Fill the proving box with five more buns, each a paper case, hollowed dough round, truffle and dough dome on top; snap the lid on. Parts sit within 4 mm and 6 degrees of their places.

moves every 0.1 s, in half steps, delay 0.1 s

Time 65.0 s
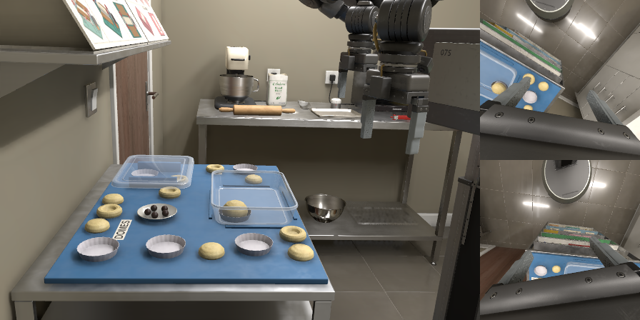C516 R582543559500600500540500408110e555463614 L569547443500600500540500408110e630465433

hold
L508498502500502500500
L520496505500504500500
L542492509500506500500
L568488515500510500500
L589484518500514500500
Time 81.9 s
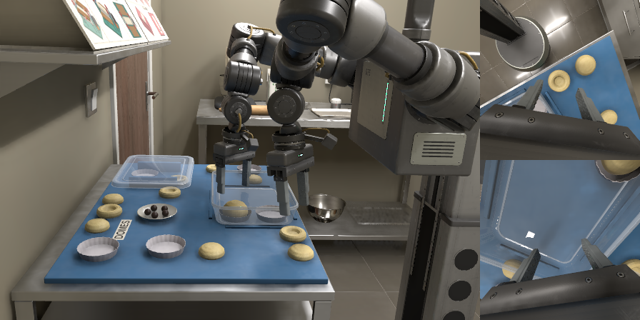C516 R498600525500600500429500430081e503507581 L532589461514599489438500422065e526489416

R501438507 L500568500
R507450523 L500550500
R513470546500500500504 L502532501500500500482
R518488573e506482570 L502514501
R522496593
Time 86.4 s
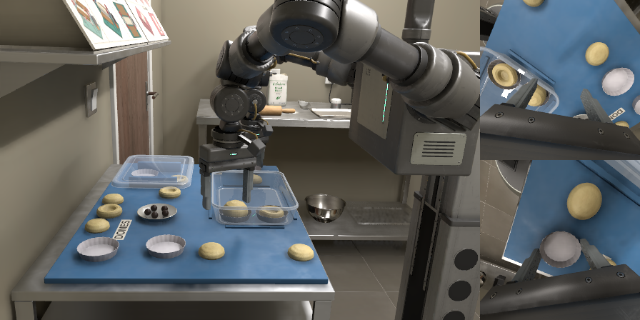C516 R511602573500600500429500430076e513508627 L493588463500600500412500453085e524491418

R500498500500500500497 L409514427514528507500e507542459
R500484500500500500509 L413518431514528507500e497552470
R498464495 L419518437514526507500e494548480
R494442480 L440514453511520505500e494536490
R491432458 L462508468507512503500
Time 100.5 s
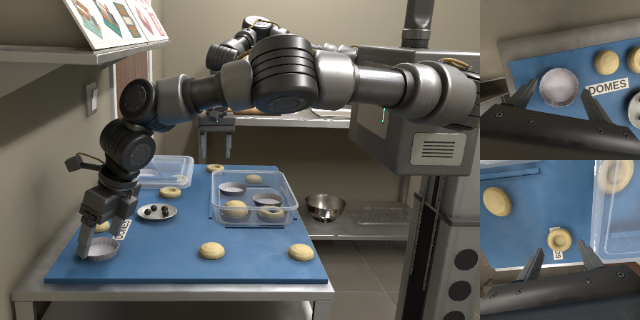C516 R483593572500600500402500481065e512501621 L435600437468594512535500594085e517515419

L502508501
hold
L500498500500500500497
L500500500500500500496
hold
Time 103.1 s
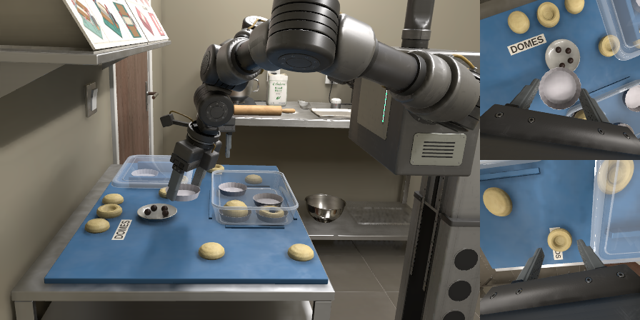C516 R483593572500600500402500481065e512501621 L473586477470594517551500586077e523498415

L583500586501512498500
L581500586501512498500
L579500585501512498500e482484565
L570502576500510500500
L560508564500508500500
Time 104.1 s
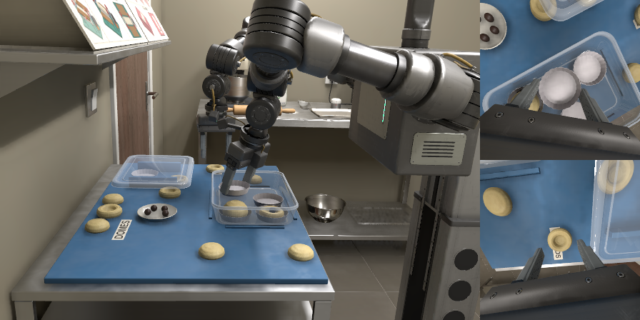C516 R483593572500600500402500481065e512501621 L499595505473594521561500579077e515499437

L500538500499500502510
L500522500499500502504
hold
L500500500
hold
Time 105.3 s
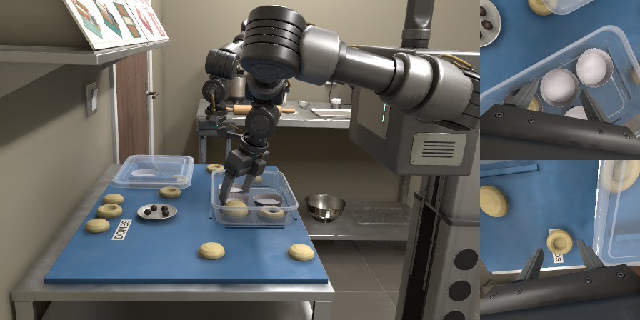C516 R483597572500600500402500481065e511503621 L499597505473594521561500579081e513504437

R501538498 L458446482503476504460
R501524498500500500482 L441466474503468504460
R500510500 L432486470502462505460
L429494468502462505472
L429498468502462505500
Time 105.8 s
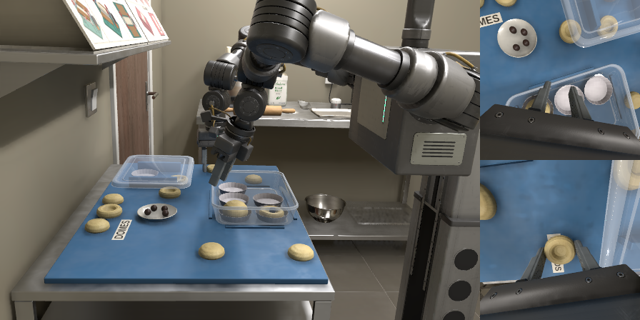C516 R483604572500600500402500481049e509508620 L487588500466593515541500591028e516496435

R500500500500500500497 L431500469502462505500
L432500467501460507500
L432500467501460507500e495504520
L429502468501460507500
R500498500 L429504468499460506500
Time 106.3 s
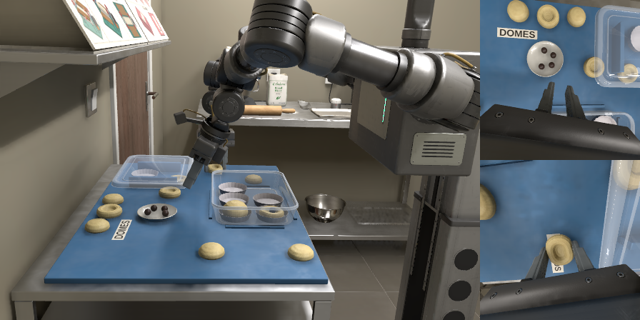C516 R483604572500600500402500481045e509508620 L470588492458591504509500600022e515498436

R500482500 L432510467498462508500
R502462496500500500503 L432514467498462508500
R507438481 L438516468498464508500
R514422462500502500500 L441514470499466506500
R523424433500506500497 L458510477500474504500
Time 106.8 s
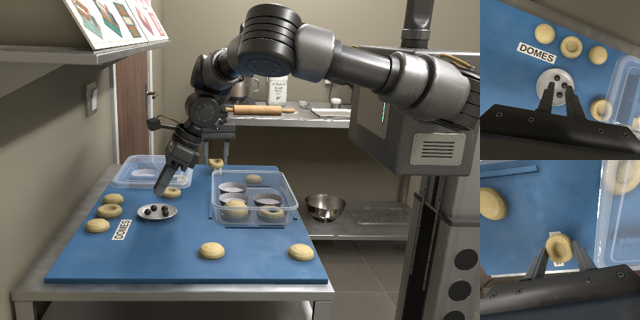C516 R484596570500600500402500481048e510504620 L453590485454588489478500597022e513503443

R529438412500508500500e495446433 L470506483498482504500
R533464396500508500496e491452413 L486502493499490502500
R533484396500508500500e488470410
R535498395500508500503e485492411 L500500500
R535500395500508500500
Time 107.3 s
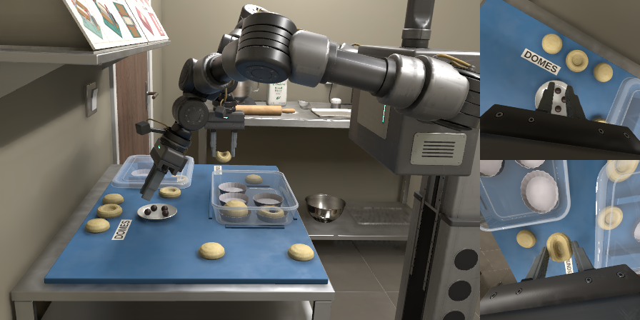C516 R491585548500600500401500487044e509493604 L448592482455588484466500594022e511506448

R533502400500508500500
R530504410498508499500
R521518433498506499500
R513534460
R506550483500502500500
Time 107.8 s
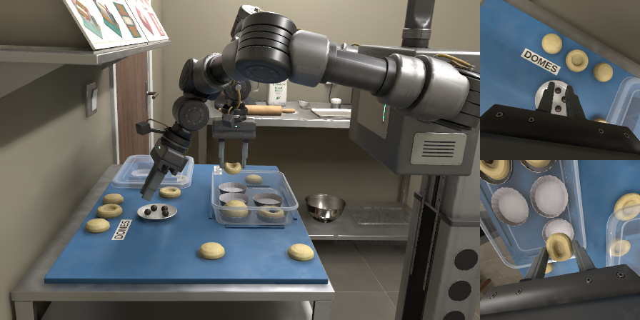C516 R497588527500600500400500493047e506495584 L448592482454588484467500594022e511506448

R502556496
R500548500
R500536500499500502513
R500520500
R502508501500500500500
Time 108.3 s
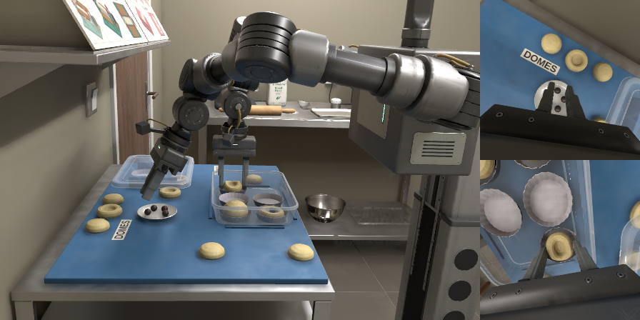C516 R498599526500600500400500494058e504503581 L448592482454588484467500594022e511506448

hold
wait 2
R500482500 L500526500
R501466503 L500550500500500500497
R505450518500496500500 L502556501500500500496
R511446537500490500500 L500540500
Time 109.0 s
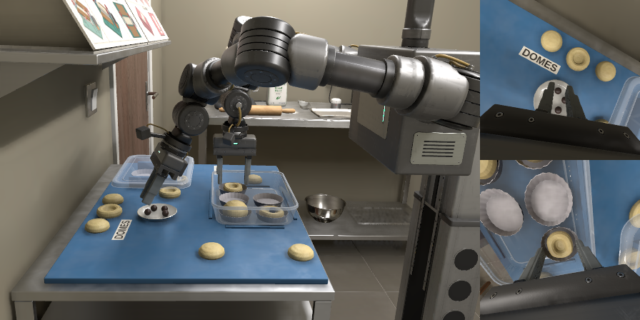C516 R498596526500600500400500494060e504502581 L448596482454588484467500594022e511509448

R519458562500482500500 L499520502
R525478586500478500500e514472582 L502508501500500500497
R530494599500474500500e515482594
R531500602500474500500e517488597 L502500501500500500497
R529502601501474498500e520494596
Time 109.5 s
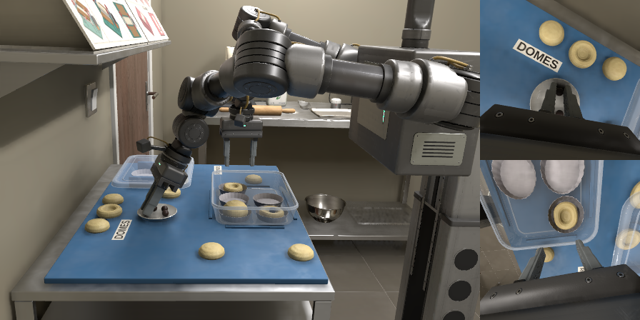C516 R503588541499600500402499479060e507494597 L448602482454588484467500594015e510513448

R529504601501474498500 L500500500
R531506597501474498500 L500500500500500500496
R528508589500476500500 L500500500500500500509
R522510570500482500500
R513506546500488500500 L501496498500500500497
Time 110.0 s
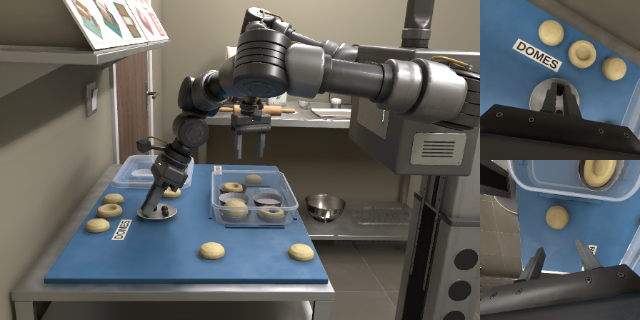C516 R510589565500600499409500459060e513495620 L448602482454588484467500594013e510513448

R506504520 L501482498500500500509
R502500505503498499500 L502466501500502500500
L513448511500508500500e507456499
L527442526500514500500
L545448544500522500500
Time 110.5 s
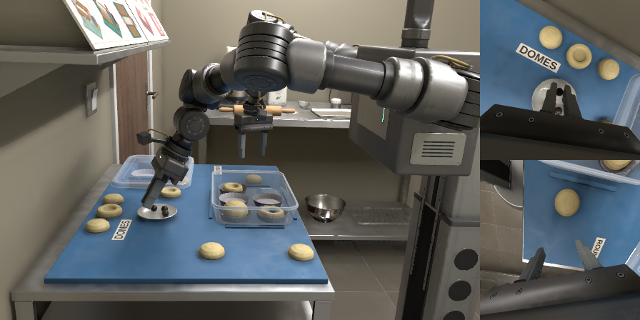C516 R511590571500600500411500454060e516496626 L449596483454588485468500595014e511509448

L563462559500530500500
L573476566500536500500
L575482570500538500500
L576490572500538500500
L576496572500538500500
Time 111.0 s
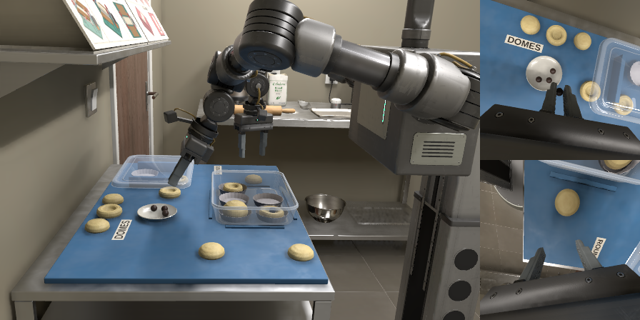C516 R512590571500600500411500454060e516496626 L463587496451587497493500600014e513499447

L578500573501538498500e503486521
L576500572499538497500
R500500500 L577500570499538497500
L579500571500538500500
L574500567502536501500
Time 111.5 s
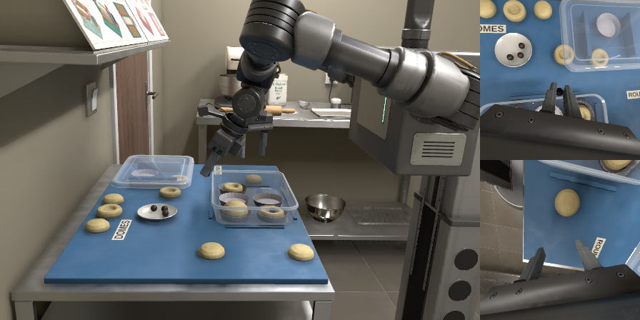C516 R512590571500600500411500454060e516496626 L482586513453588511524500597014e514496452

L566502561500534500500
L549514546501524498500
L531528528501516498500
L514544513
L505550503
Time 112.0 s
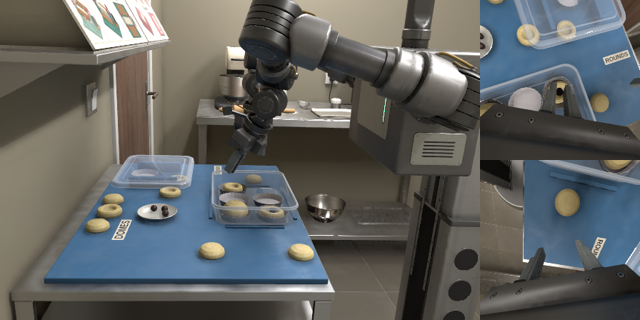C516 R512590571500600500411500454060e516496626 L496589526457587523547500588014e513498459

L501546498
L500534500499500502510e495522511
L500518500499500502507
hold
hold
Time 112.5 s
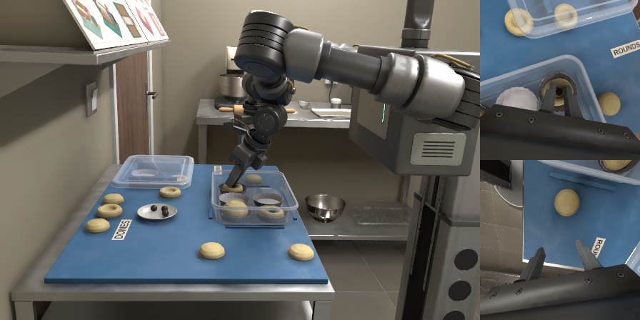C516 R511590571500600500411500454060e516496626 L496598527457587523548500588024e511505461

hold
hold
hold
hold
R502500496 L500484500
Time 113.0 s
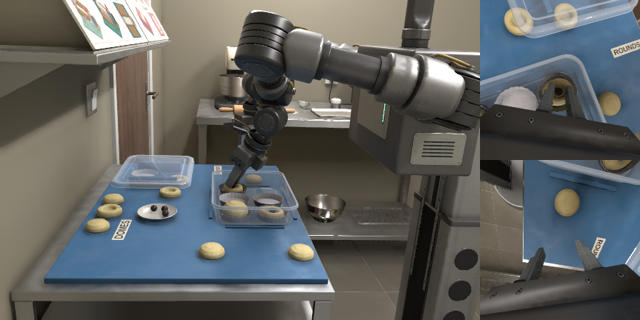C516 R512590571500600500411500454060e516496626 L496598527457587523548500588021e511505461

R502498492 L496466498
R501498485 L483448490501498498500
R501496479 L467444477499498497540
R501496474 L440458462497496496540
R500496471 L421478451497496496540
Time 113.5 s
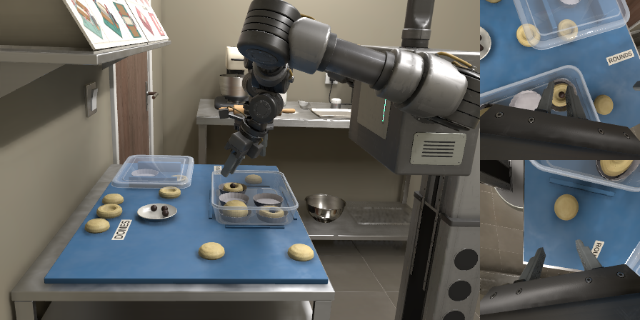C516 R512590568500600500411500454060e515495623 L492589524458588522547500588031e513499457

R500496471 L408496442498494495527e502506445
R500496471 L404500441498494495500
R502496472e493488472 L404500441498496495500
R504496473 L406500441498496495500
R504496473 L406504441498494495500
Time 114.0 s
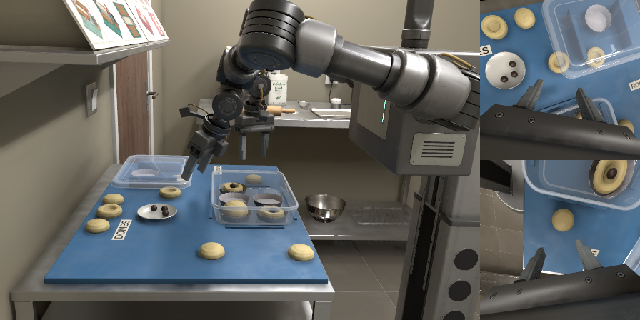C516 R512589561500600500411500454060e512494617 L470588511461590519543500590065e513500445

R502496472 L404508441495494496500
R500498471 L404512441495494496500
R502498472 L405512443498496495500
R502500472 L404510441498494495500
R503500475 L404510441497494496500
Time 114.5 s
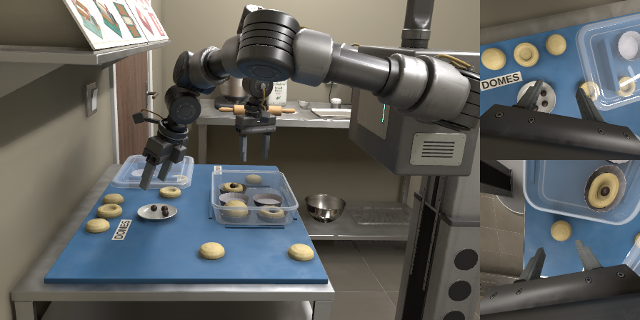C516 R513588555500600500411500454060e511493610 L447590497465592515539500592065e512505443

R502500481 L410510443497494496500
R501500489 L418510449497494496500
L436508462
L456504476498498499500
L477500489
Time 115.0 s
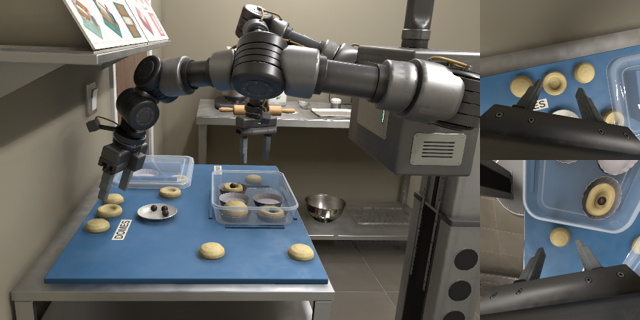C516 R513589551500600500411500454060e509493606 L427592485468594513536500593065e510514456

hold
hold
hold
hold
L501518498
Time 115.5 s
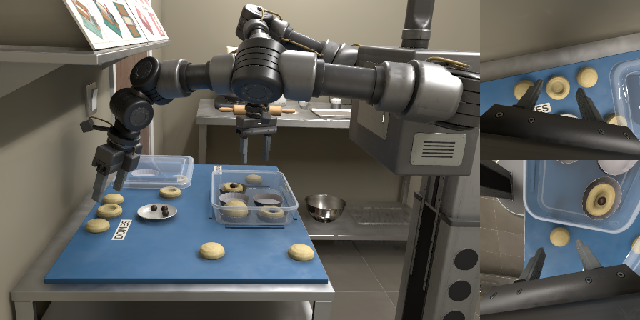C516 R513589551500600500411500454060e509493606 L426592484468594512536500593065e509517461

L501536498
L503550499
L500548500
L500538500
L500524500500500500482
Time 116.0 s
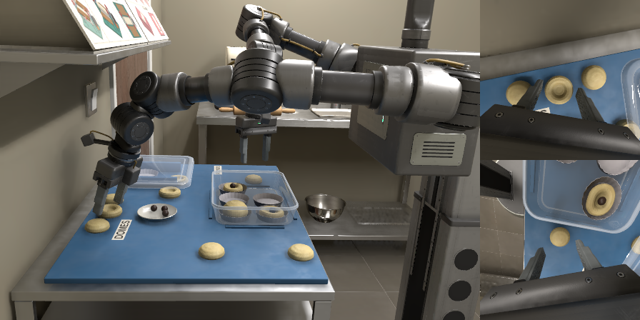C516 R513589551500600500411500454060e509493606 L426601483468594512536500593065e509522461

R500498500 L500510500
hold
R501496498
L500500500500500500497
hold
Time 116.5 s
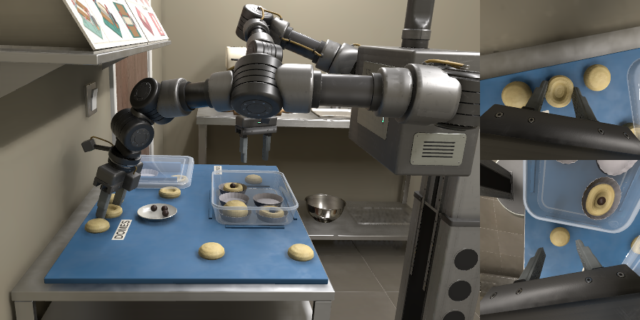C516 R513588551500600500411500454060e510493606 L426603484468594512536500593045e509524461

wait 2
L502498501
L504484500
L509466495500500500503
L528446487
L554438480e512418401
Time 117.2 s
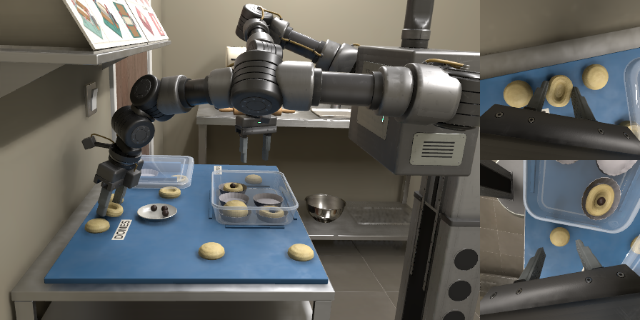C516 R513588551500600500411500454060e510493606 L426601483468594512536500593045e509522459

L579450469500500500497e521422379
L598472463e528440378
R500500500 L606490460e533462381
L608498461e536472393
L608508461e538482403
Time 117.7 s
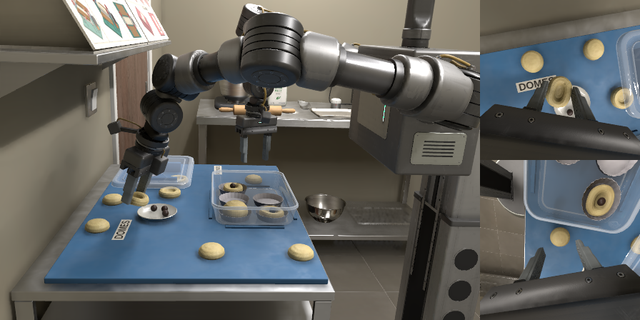C516 R513588551500600500411500454060e510493606 L445591476467594512535501594045e514506433

L605520462e535496415
L594534466501498498500e529508430
L576544472
L548544483
L523532493501500498515
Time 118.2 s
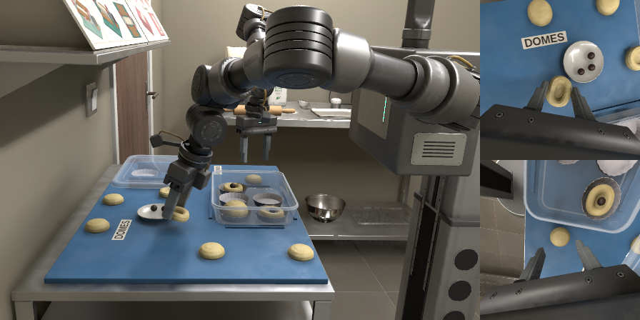C516 R513588551500600500411500454060e510493606 L468596468467594512535500594045e521505413

L507518499
hold
hold
hold
hold
L500482500
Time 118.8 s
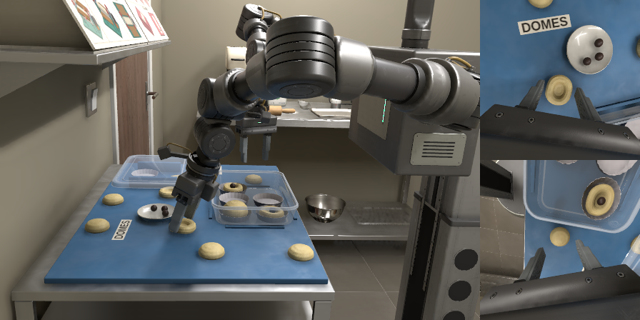C516 R513588551500600500411500454060e510493606 L471601467468594512535500594060e522508412

L500464500
L501442498498494499500
L501436498499486497505
L500448500498476495500
L501470498499468493500
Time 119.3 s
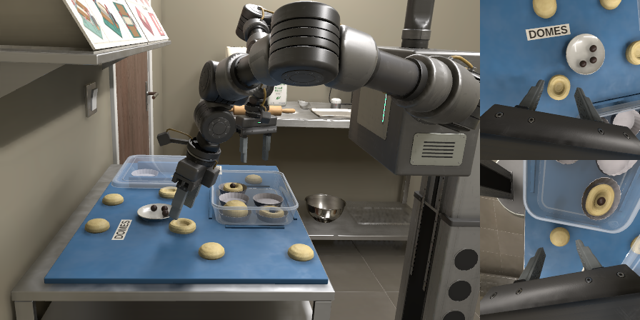C516 R513588551500600500411500454060e510493606 L471592466468594510531500595060e523502412

L501488498497462492500
L499496497498460490500e486490533
L501500498498460490500
L501502498500460491500
L503502499500460491500
